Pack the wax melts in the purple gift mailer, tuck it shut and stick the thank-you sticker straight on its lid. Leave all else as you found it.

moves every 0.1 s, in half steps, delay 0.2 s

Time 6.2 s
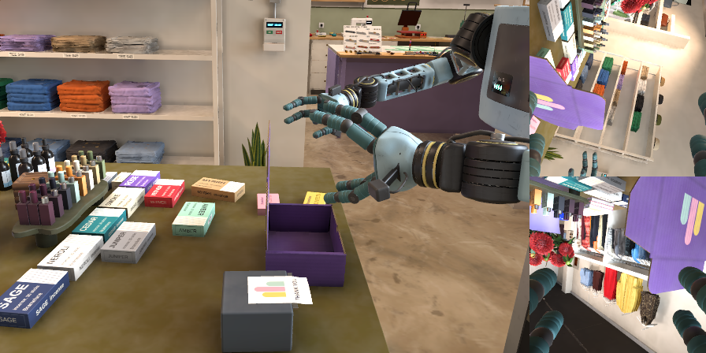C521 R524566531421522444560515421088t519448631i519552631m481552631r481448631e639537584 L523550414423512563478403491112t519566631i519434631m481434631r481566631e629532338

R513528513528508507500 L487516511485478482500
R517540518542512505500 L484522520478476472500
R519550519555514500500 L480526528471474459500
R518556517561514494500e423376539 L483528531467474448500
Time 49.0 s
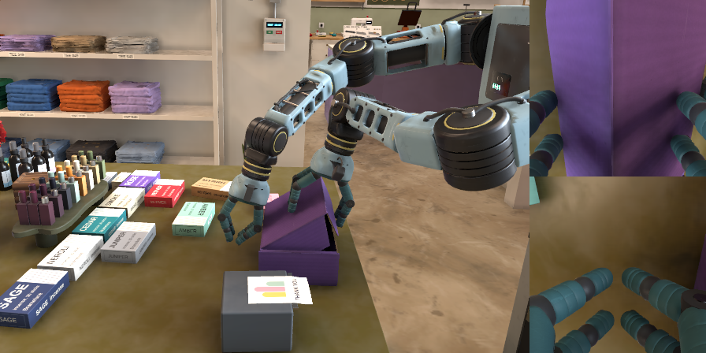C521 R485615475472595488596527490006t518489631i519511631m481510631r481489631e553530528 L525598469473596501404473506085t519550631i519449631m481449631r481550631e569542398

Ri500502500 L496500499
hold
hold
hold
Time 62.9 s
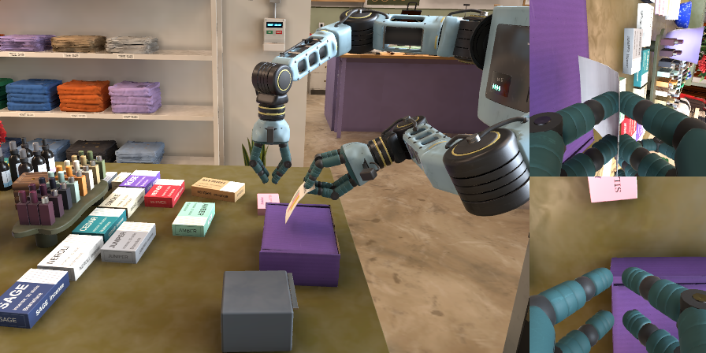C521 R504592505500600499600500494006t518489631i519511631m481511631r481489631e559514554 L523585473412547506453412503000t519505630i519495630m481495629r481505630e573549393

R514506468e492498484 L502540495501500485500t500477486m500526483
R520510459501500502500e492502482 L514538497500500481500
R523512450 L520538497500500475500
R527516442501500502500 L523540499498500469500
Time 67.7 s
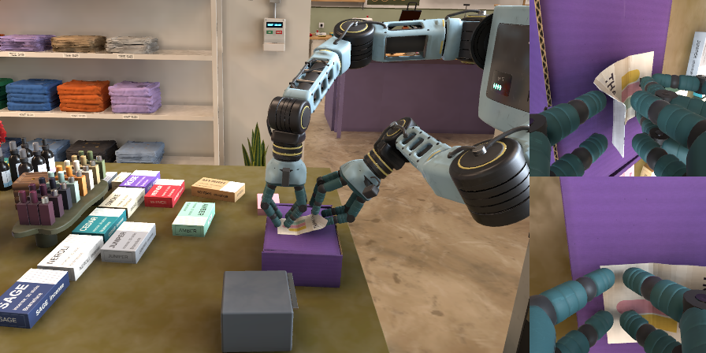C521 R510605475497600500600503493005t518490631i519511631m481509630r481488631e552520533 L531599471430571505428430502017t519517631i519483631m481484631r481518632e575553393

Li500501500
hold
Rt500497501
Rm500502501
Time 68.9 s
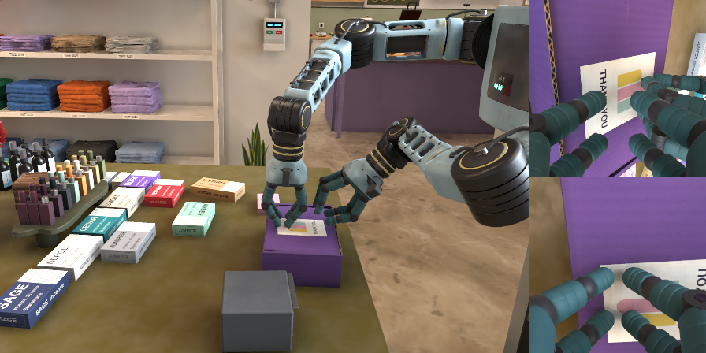C521 R510605475497600500600503493006t519489631i519511631m481510631r481489631e552520533 L531599472430572505428430502017t519517631i519484631m481484631r481517631e575553393

hold
R501510504499500504500 L506492485t500511500i500489500m500488500r500511500
R504508501500500513500m500503501 L518476460t500523500i500477500m500476500r500523500
R509506501502500525500r500500499 L522462429501500496500t500532500i500467500m500466500r500533500
R517506500503500535500 L516450406499500490500t500536499i500462499m500462499r500537499
R527504499502500537500t500502500m500504501 L504446389498500482500t500526499i500471499m500471499r500530499
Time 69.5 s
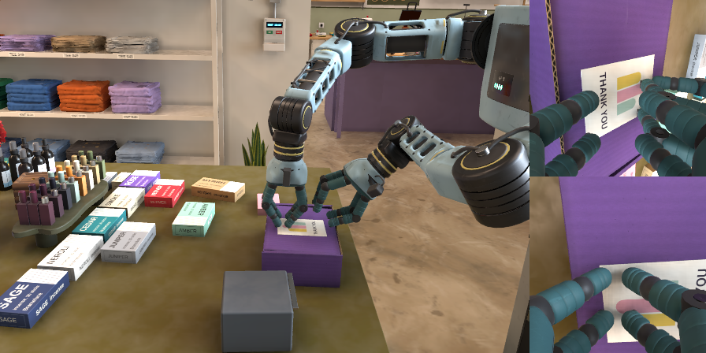C521 R510605475494600500600506493008t519486632i519511631m481510631r481489631e552519534 L533597469430572505428430502047t519533632i519470632m481470632r481531632e576552388

R537504498500498532500t500503499 L493442382495502474500i500481499m500482499
R548504498500498523500i500504502m500506502r500500501 L488442377495502466500t500506499r500511498
R558506497 L485438376495502461500r500504500
R563506498t500501500i500507503m500507503 L484438374495502460500r500501500
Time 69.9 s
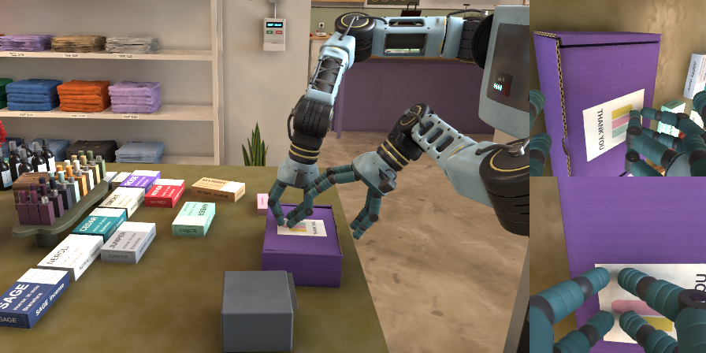C521 R512605475478597502597522493004t519487632i519507630m481509630r481489630e552517536 L534591454436577505423436502110t519563631i519437631m481437631r481563632e578547376

R563506498i500508503m500507503 L484438374494502458500
R562506496m500508503e501490497 L487448394497502465500
R560508496i500509503m500508503 L491464431498502475500
R550500498
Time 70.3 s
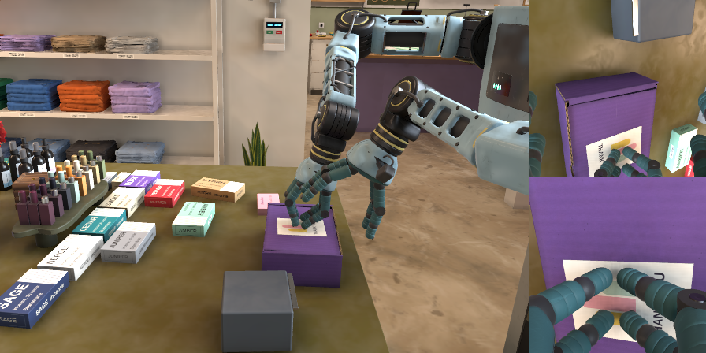C521 R520605474472596501596528493003t519489631i519507630m481509630r481489631e553515538 L532582435453588503412453505112t519566631i519434631m481434631r481566631e583538362

R533484497i500510503
R494472496m500508504
R444466492i500508502m500506502
R401474489i500498499m500498499
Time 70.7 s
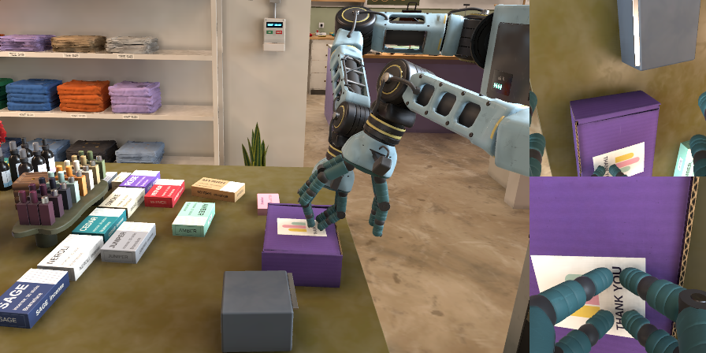C521 R528605473472596502596528493006t519489631i519511632m481512631r481489631e553513538 L531578427463593503408462507112t519566631i519434631m481434631r481566631e585533357

R375490488i500495498m500495498
R385508491m500495498
R418524496i500496499
R460528499m500498499
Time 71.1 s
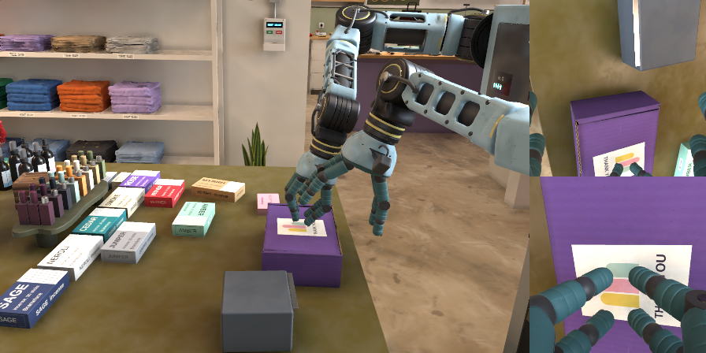C521 R517601472473596502596527493010t519489631i519515632m481515632r481489631e552513536 L531578427463593503407463507112t519566631i519434631m481434631r481566631e585533357

R496522499
R525512498e498500494
R546508493i500501500
R560506490
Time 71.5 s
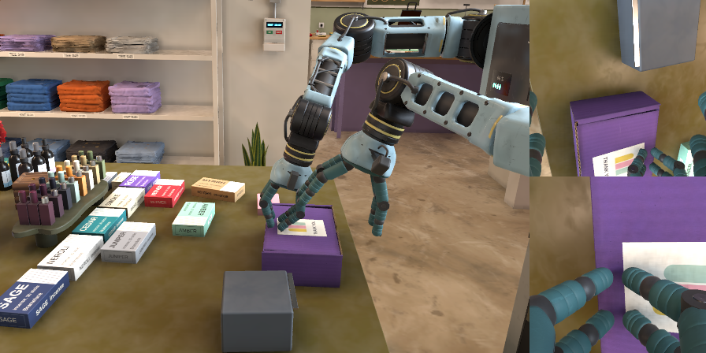C521 R507604471473596502596527493005t519489631i519510631m481511631r481489631e552517532 L530578427463593503407463507112t519566631i519434631m481434631r481566631e585533357

R569506491i500504502
R574506494i500505502m500504502
R575506497i500506502
R574506500i500507502m500505502
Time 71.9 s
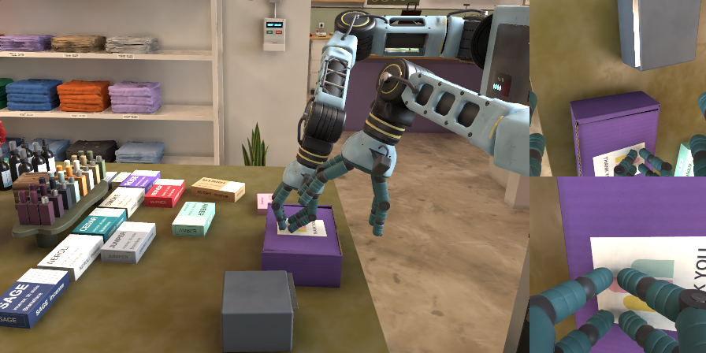C521 R514605470472596502596528493002t519489631i519507630m481508630r481489631e552516533 L531578427463593503407463506112t519566631i519434631m481434631r481566631e585534357

R568506502m500506503
R558494501i500508503
R542468500i500508503m500507503e502478506
R526458502i500508503e503470508
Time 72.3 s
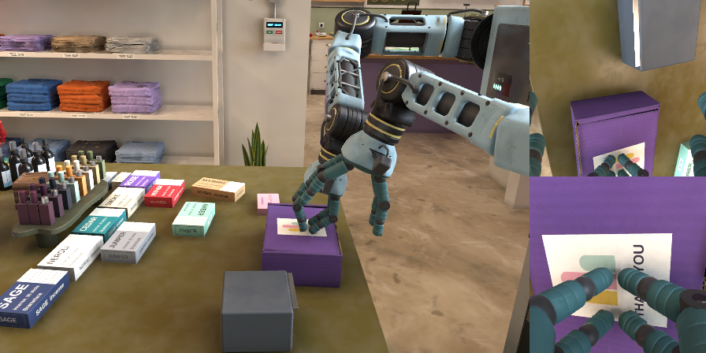C521 R524605469472596501596528493003t519489631i519508630m481508630r481489631e552515534 L531578427463593503407463506112t519566631i519434631m481434631r481566631e585534357

R513462502i500502501m500502500
R509478501i500497499m500498499
hold
Ri500496499
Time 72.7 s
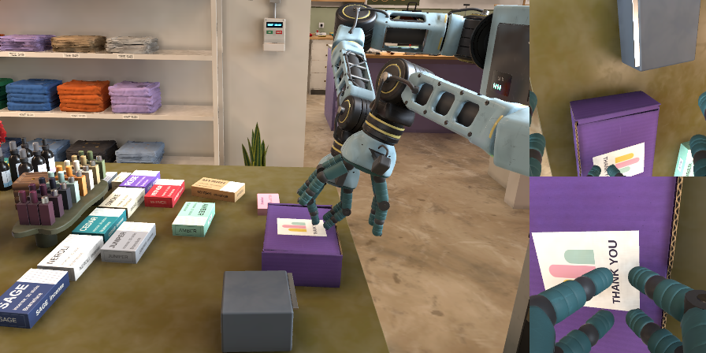C521 R529601469472596501596528493011t519489631i519516633m481514633r481489631e552511535 L530578427463593503407463507112t519566631i519434631m481434631r481566631e585533357

Ri500498499m500498499
hold
R503500501
hold
R501500504 L504498501
hold
R501500504
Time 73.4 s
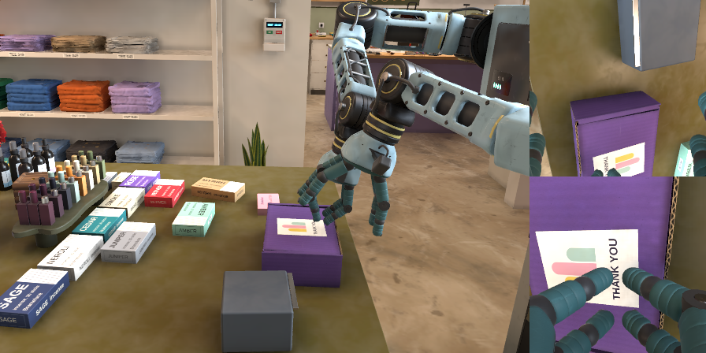C521 R530600469472596502596528493006t519489631i519511631m481511631r481489631e552511535 L531578427463593503407463506112t519566631i519434631m481434631r481566631e585533357

hold
hold
R510478541500500494500t500488500i500512500m500512500r500488500
R518456583501500489500t500476500i500523500m500524500r500476500
R524436619499500484500t500471501i500533500m500533500r500467500
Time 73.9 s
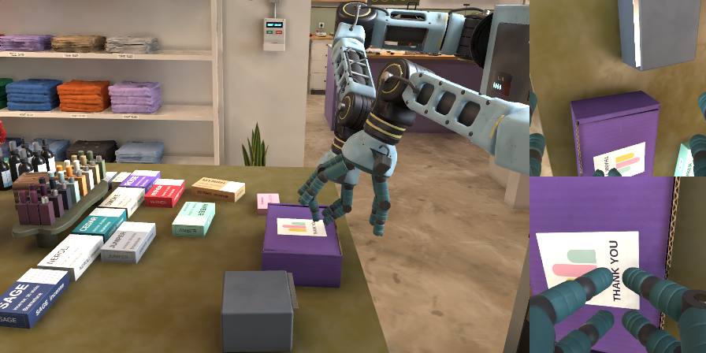C521 R530599470473596502596527493011t519486631i519513631m481513631r481487632e553510537 L531578426463593503407463506112t519566631i519434631m481434631r481566631e585533357

R525428635498500482500t500464500i500537500m500537500r500462500
R527426639499500479500t500469500i500534500m500534500r500466499
R527426639499500479500i500523499m500523499r500476498
R528426636501500478500t500489498i500513498m500513498e599484616
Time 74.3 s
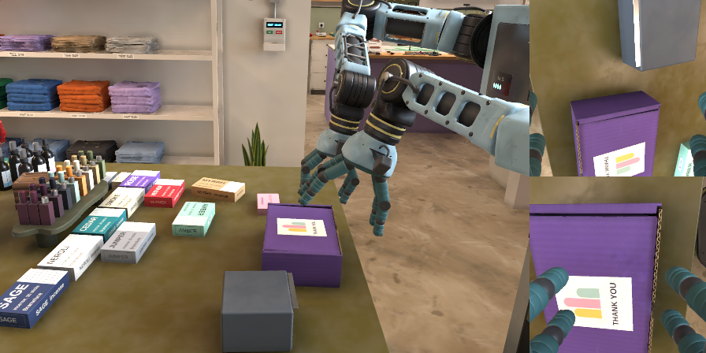C521 R533589489481598501598519493093t519445633i519553633m481553633r481446633e561505557 L531578427463593503407463507112t519566631i519434631m481434631r481566631e585533357

R527430628500500481500i500505499m500505499r500495499e600496601
R522448594501500485500e574498568
hold
hold
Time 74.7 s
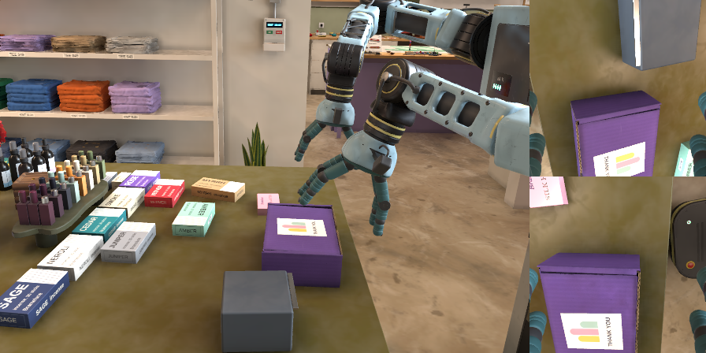C521 R537579509490600500599510493112t519434631i519566631m481566631r481434631e577504574 L531578427463593503407463507112t519566631i519434631m481434631r481566631e585534357

R504494505501500497500
R503498501
hold
hold
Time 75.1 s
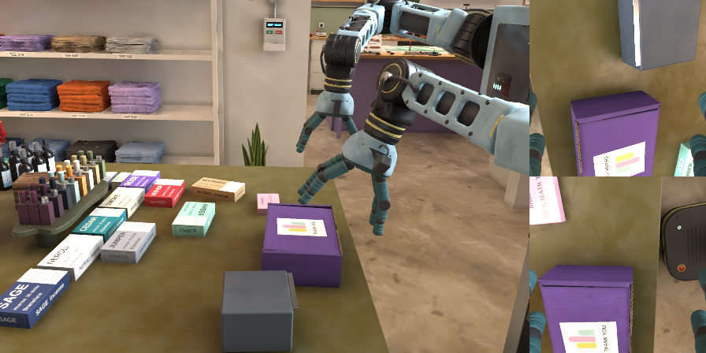C521 R537577511493600500600507493112t519434631i519566631m481566631r481434631e579504576 L531578427463593503407463506112t519566631i519434631m481434631r481566631e585534357

hold
hold
hold
hold
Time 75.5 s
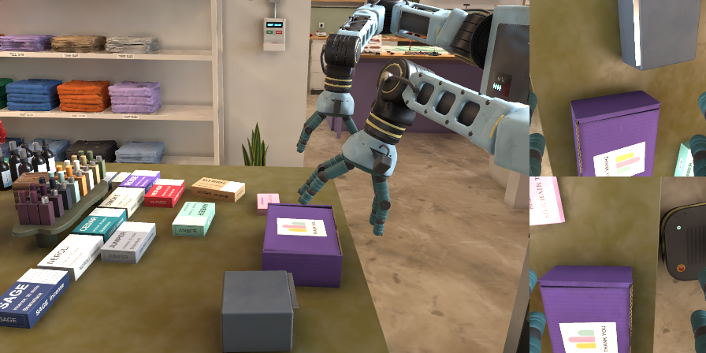C521 R538577512493600500600507493112t519434631i519566631m481566631r481434631e579504576 L531578427463593503407463507112t519566631i519434631m481434631r481566631e585534357

hold
hold
hold
hold
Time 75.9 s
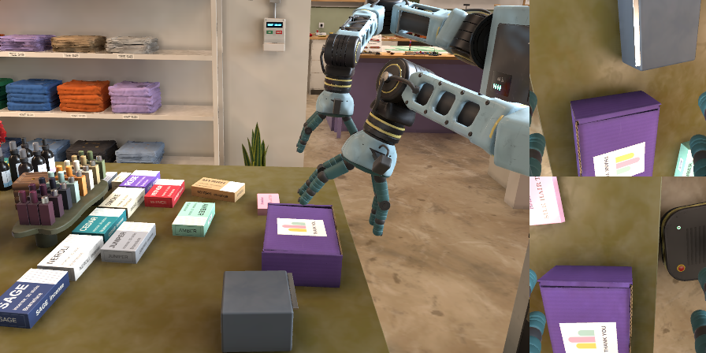C521 R538577512493600500600507493112t519434631i519566631m481566631r481434631e579504576 L531578427463593503407463507112t519566631i519434631m481434631r481566631e585534357

hold
hold
hold
hold
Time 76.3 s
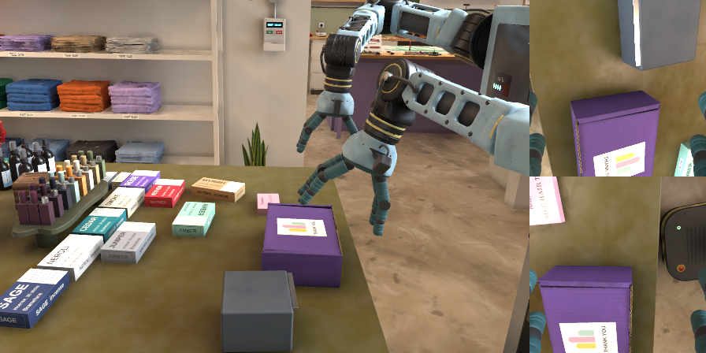C521 R538577512493600500600507493112t519434631i519566631m481566631r481434631e579504576 L531578427463593503407463507112t519566631i519434631m481434631r481566631e585534357

done
